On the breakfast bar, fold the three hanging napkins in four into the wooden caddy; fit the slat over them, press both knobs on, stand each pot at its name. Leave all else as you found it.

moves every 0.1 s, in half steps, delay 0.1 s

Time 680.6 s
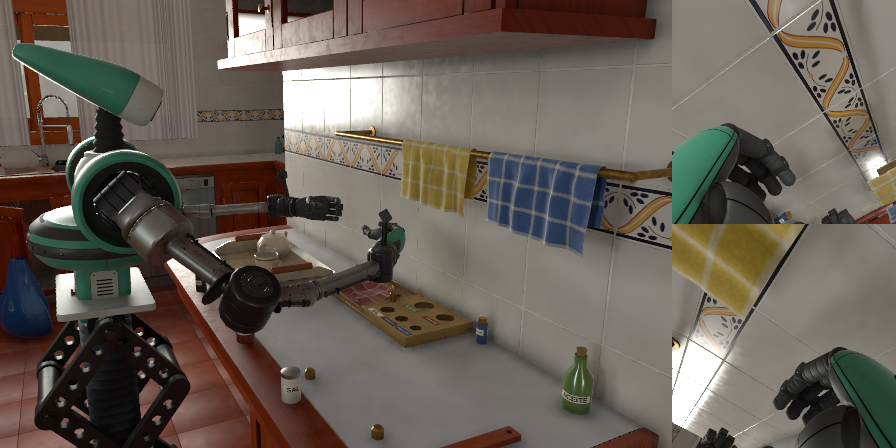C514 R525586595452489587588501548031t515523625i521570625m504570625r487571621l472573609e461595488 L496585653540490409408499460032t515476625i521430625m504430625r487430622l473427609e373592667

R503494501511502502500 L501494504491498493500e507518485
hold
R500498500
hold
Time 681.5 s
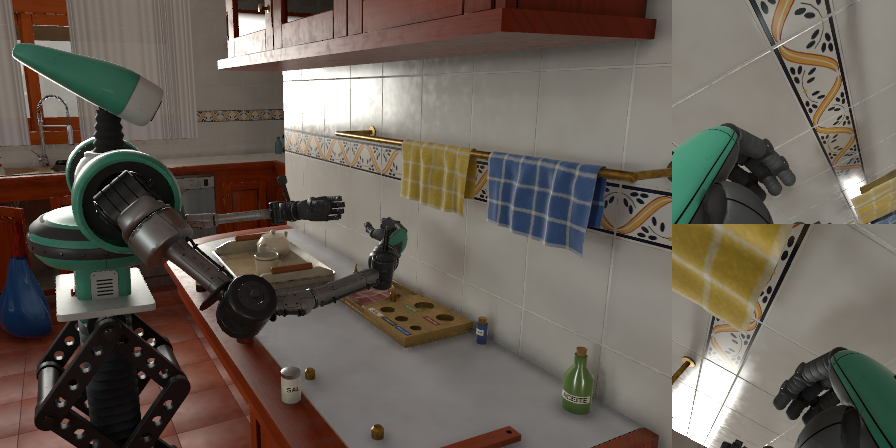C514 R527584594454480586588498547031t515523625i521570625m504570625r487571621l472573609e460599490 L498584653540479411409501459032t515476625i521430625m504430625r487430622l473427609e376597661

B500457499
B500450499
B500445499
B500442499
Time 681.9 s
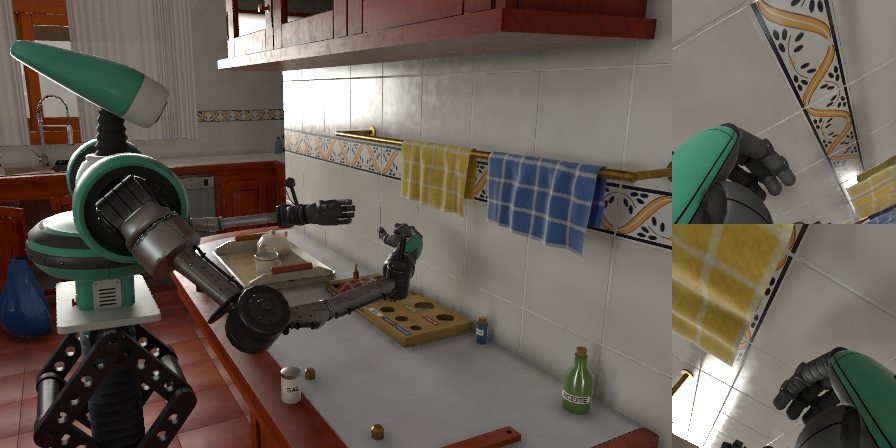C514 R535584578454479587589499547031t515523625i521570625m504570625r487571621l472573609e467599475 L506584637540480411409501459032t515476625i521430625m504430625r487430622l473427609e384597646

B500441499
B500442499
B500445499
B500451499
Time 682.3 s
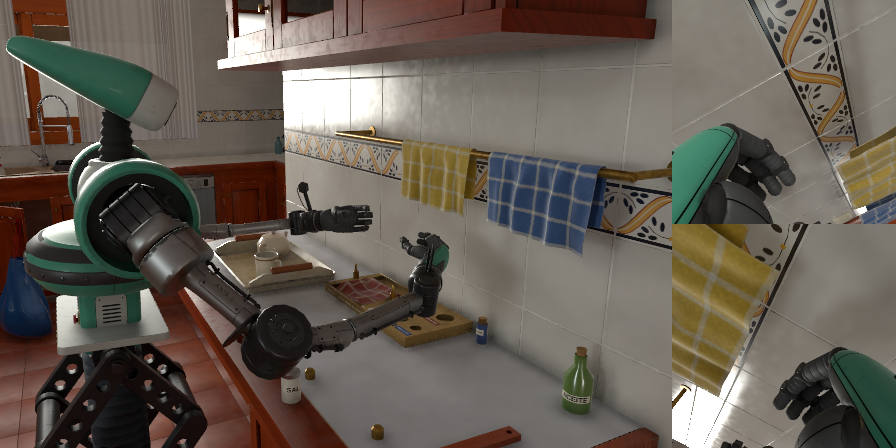C514 R546584555455479587589499546031t515523625i521570625m504570625r487571621l472573609e478599453 L517584614540480410409501459032t515476625i521430625m504430625r487430622l473427609e395597624

R497500503 B500459499
B500467499
B500477500
B500489500
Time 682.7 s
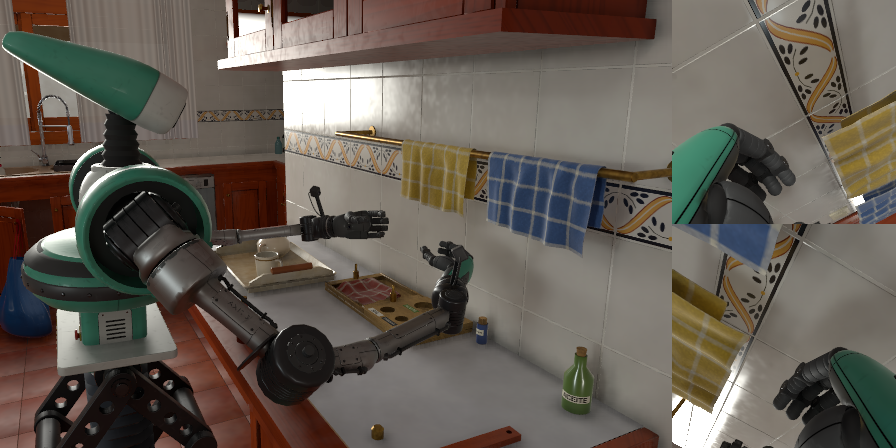C514 R554584538455479587589499546031t515523625i521570625m504570625r487571621l472573609e486599436 L525583597539480410409501460032t515476625i521430625m504430625r487430622l473427609e403597608

hold
hold
hold
hold
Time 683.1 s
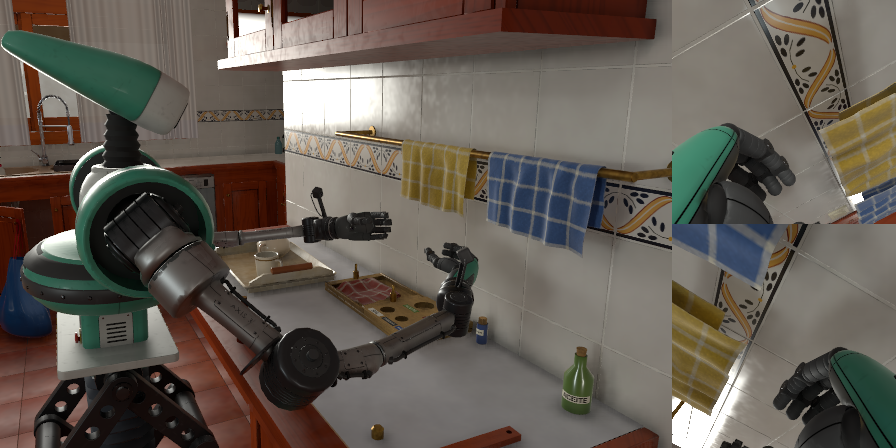C514 R555584536455480587589499546031t515523625i521570625m504570625r487571621l472573609e487599434 L526584596539480410409501460032t515476625i521430625m504430625r487430622l473427609e404597605

hold
R507496502503500501500 L508496499497500499500
R514490510506500504500e503506525 L517492504495498498500
R529480519511502507500e504510550 L531486510492498496500e540510475
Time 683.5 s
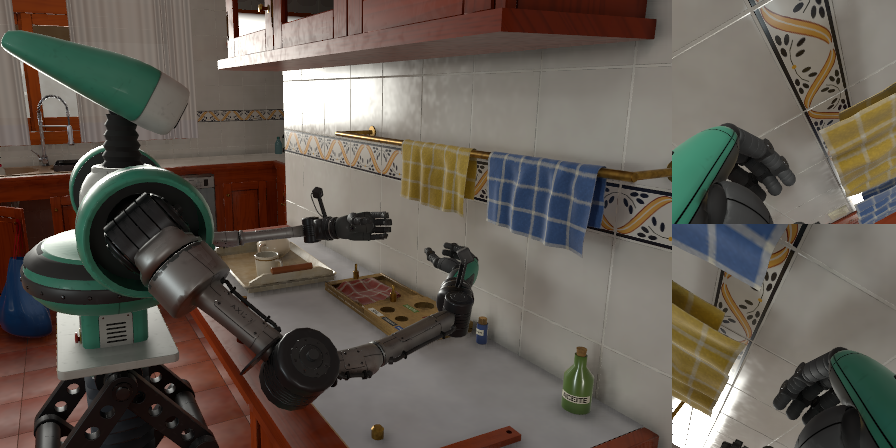C514 R555584536455479587589499546031t515523625i521570625m504570625r487571621l472573609e487599434 L527583595539479410409501460032t515476625i521430625m504430625r487430622l473427609e405597605

R541476525516502509500e505508571 L545480511488498496500e558512461
R548472527519502510500e512494577 L553476510485496495500e567504456
R546474526519504510500e513486574 L552478508486496497500e563494464
R535476519514504508500e508486557 L540482504490496497500e547488476
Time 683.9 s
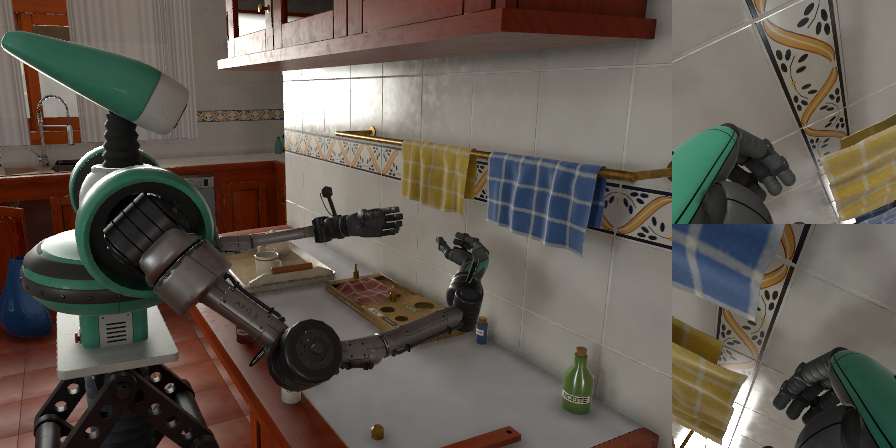C514 R563579541457467584589499545031t515523625i521570625m504570625r487571621l472573609e489600447 L535579598540471413409501458032t515476625i521430625m504430625r487430622l473427609e415598599

R519486512508502505500e505492537 L523490504495498498500
R508492505 L510494503497498499500
hold
hold
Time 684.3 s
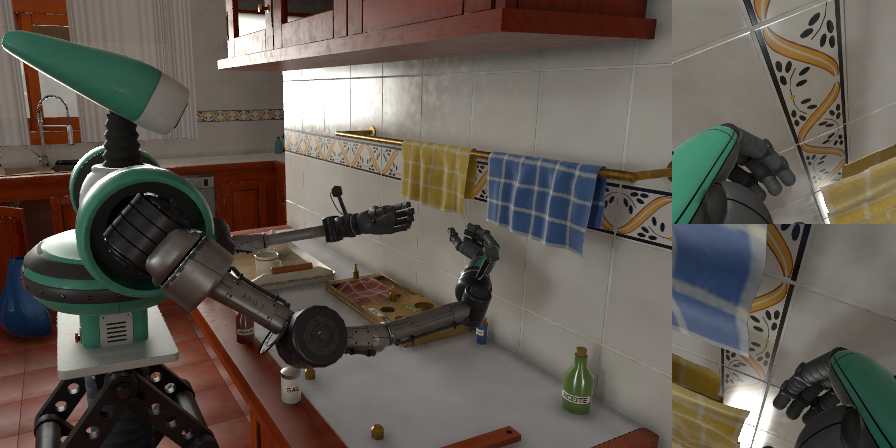C514 R568576543460460582590500544031t515523625i521570625m504570625r487571621l472573609e490598456 L541577599541466415410500457032t515476625i521430625m504430625r487430622l473427609e423596595

R499500498501500502500
hold
hold
hold
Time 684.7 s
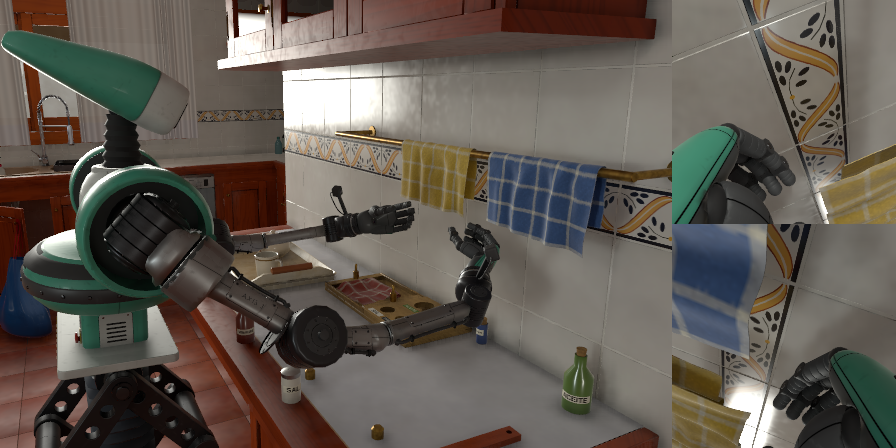C514 R568575543460459582590500544031t515523625i521570625m504570625r487571621l472573609e490598456 L541576599541466415410500456032t515476625i521430625m504430625r487430622l473427609e423596595

R498500501
R498498501t500501500i500499500 L500496500l500501500
R499492503 L501492497
R496482506m500499500r500499500l501499500 L502482495t500499500i500501500m500501500r500501500
R493470509 L503470490
R492462512499500498500t500501500i500499500l500499500 L504462488499500498500l500501500
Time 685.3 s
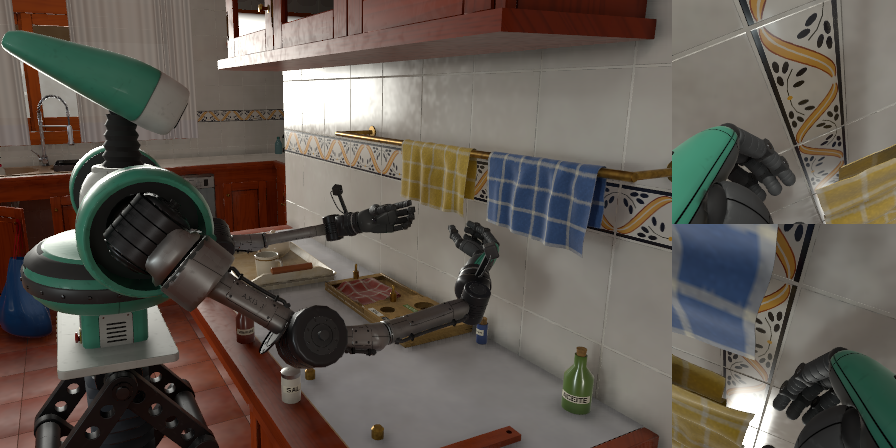C514 R568574544460459582590500544030t515524625i521569625m504570625r487571621l472572609e490598456 L542575598541466415410500456031t515476625i521430625m504430625r487430622l473428609e423596595

R492460512r500499500 L506460487i500501500
R493466511 L507466489
R496476508 L504476494
R497486503 L502488495
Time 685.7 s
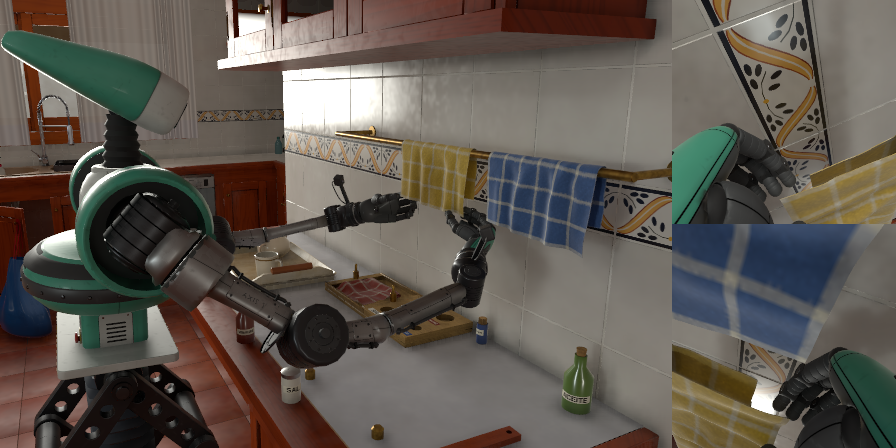C514 R566566546460460582590500544028t515525625i521569625m504569625r487569621l472571609e491597455 L543567596541466415410500456029t515475625i521431625m504431625r487431622l473429609e423595596

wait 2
R500500500
hold
Rt500505500i500496500m500495500r500495500l500495500 Lt500494500i500505500m500505500r500505500l500505500
hold
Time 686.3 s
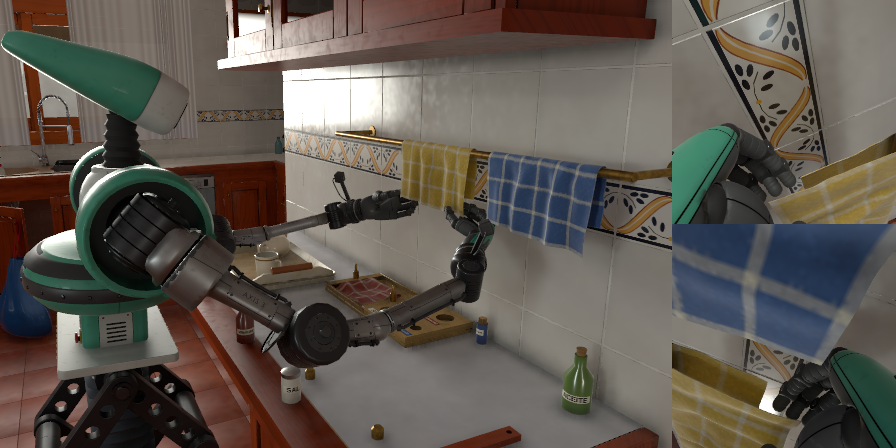C514 R566565547460459582590500544028t515525625i521568625m504569625r487569621l472571609e491597455 L543566595541466415410500456029t515475625i521432625m504431625r487431622l473429609e423594596

Rt500505500i500496500m500495500r500495500l500495500 Lt500494500i500505500m500505500r500505500l500505500
Rt500505500i500496500m500495500r500495500l500495500 Lt500495500i500505500m500505500r500505500l500505500
Ri500496500m500495500r500495500l500495500 Lt500495500i500505500m500505500r500505500l500505500
Rt500505500i500496500m500494500r500495500l501495500 Lt500495500i500506500m500505500r500505500l500505500
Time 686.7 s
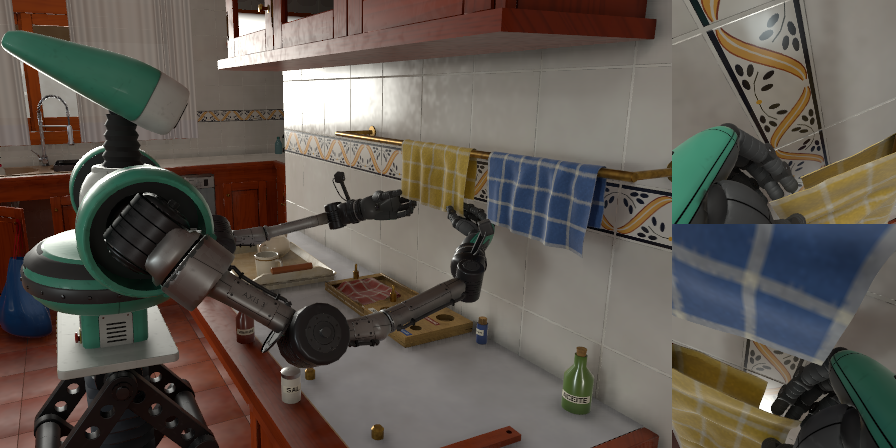C514 R566565547460459582590500544017t515531625i521564625m504563626r487563622l472565609e491597455 L543566595541466415410500456017t515469625i521437626m504437625r487437622l473435609e423594596

Rt500505500i500496500m500494500r500495500l501495500 Lt500495500i500506500m500505500r500505500l500505500
Rt499505500i500496500m500494500r500495500l500495500 Lt500495500i500506500m500505500r500505500l500505500
Rt499505500i500496500m500494500r500495500l500495500 Lt500495500i500506500m500505500r500505500l500505500
Rt500505500i500495500m500495500r500495500l500495500 Lt500495500i500505500m500505500r500505500l500505500
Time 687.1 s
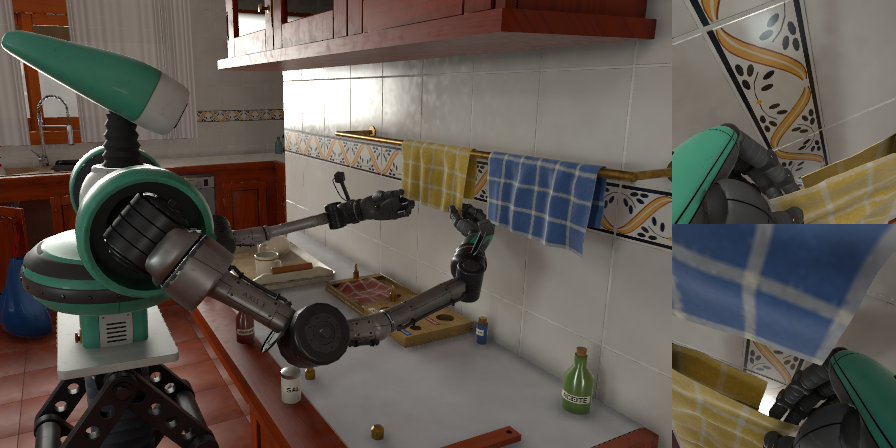C514 R566565547460459582590500544005t515537625i521559625m504556626r487557622l473559609e491597455 L543566595541466415410500456004t515463625i521445626m504444625r487443622l473441609e423594596

Rt500505500i500495500m500494500r500495500l500495500 Lt501493498i499505498m500502499r500507500l500506500
Rt500506500i500495500m500494500r500495500l500495500 Lt502477490i498514494m500506497r500507500l500507500
Rt500506499i500495499r500495500l500495500 Lt505465481i498521490m500509495
Rt500507499i500494499 Lt506462478i498524488m501510495
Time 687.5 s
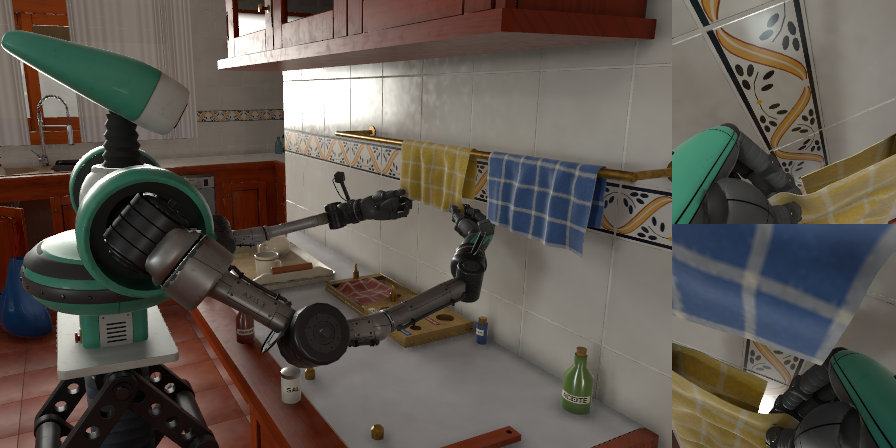C514 R566565547460459582590500544000t515540625i521554626m504550627r487551622l472553609e491597455 L543566595541466415410500456000t514459624i521447626m504448624r487451622l472448609e423594596

Rt500503498i500493498 Lt506464479
Lt506466480
Rt501518493i499491496m501494496
Rt503533486i498485493m501491494
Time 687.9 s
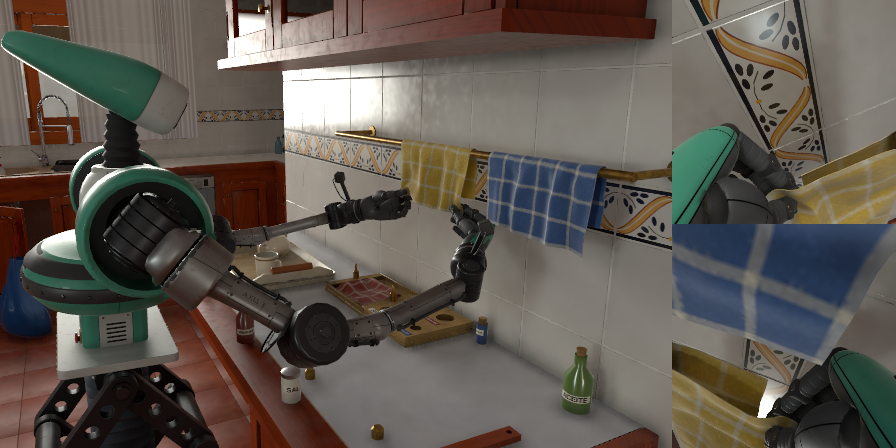C514 R566565547460459582590500544000t515539626i522552626m504548627r487547622l472549609e491597455 L543566595541465416410500456000t515453622i522447626m505449624r487453622l473451609e423594596

Rt505543477i497479490m501488493
Li497524488
Ri497478489
hold
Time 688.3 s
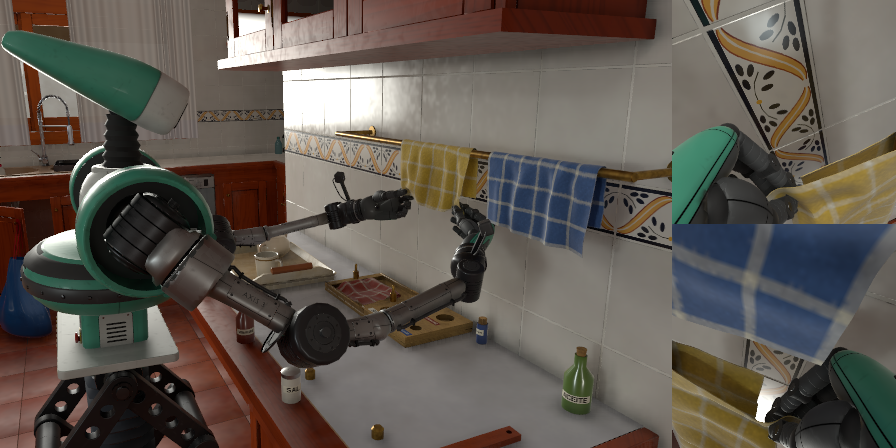C514 R566565547460459582590500544000t515546624i522552626m505548626r487547622l472549609e491597455 L543566595541466415410500456000t515453622i522447626m505449624r487453622l473451609e423594596

hold
hold
hold
R495498498498502501500 L495498498499500503500
R490498495497502503500 L490498495498500505500
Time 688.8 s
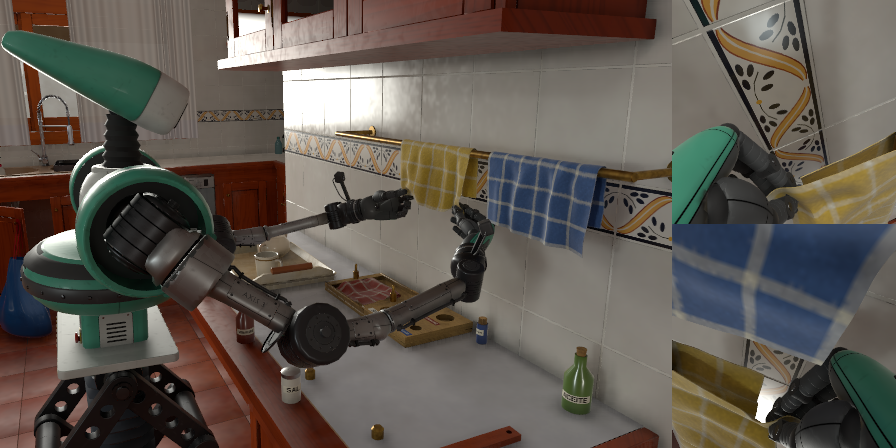C514 R566565547460460582590500544000t515546624i521552626m505548626r487547622l472549609e491597455 L543566595541466416410500456000t515453622i522447626m505449624r487453622l473451609e423594596

R481498490492500507500 L479496491495498510500
R473498484488500513500 L470494488492498514500
R464496479483502517500 L461494482491500521500
R459496477482502520500 L458492479490500525500
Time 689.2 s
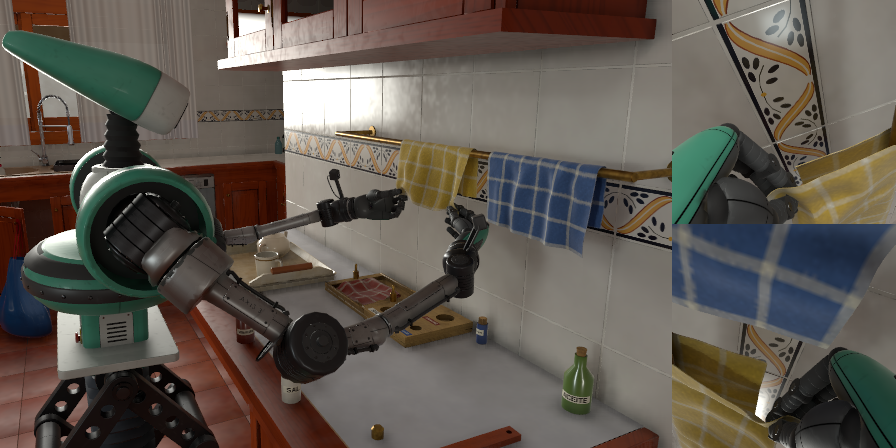C514 R562565545463463585590509543000t515546624i521553626m505548626r487547622l472549609e490598447 L539565594545465418411491455000t515453622i522447626m505449624r487453622l473451609e416596600

R460496479481500522500 L460490479489498528500e433456561
R466494483481500522500e515436413 L465490481489498528500e441438560
R473490484481502524500m500487492 L470488483491500527500
R477488485482502526500 L475484484492500529500
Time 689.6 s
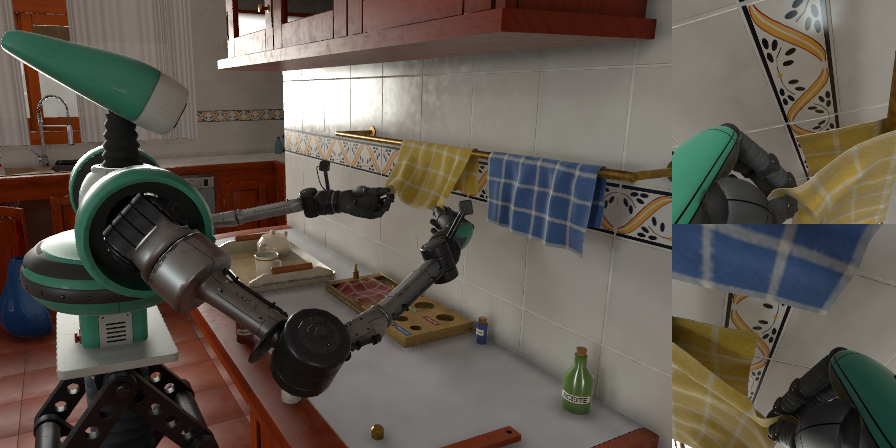C514 R554564541470470590587529539000t515546624i521553626m505548627r487547622l472549609e491590428 L531564590553469421416470455000t515453622i522446626m505449624r487453622l473451609e403588612

R478486487482500526500 L478482487492500531500
R478482487482502526500 L477482489490500531500
R480478486480502527500 L477482489490500531500
R480476486482502526500 L477480489493500533500
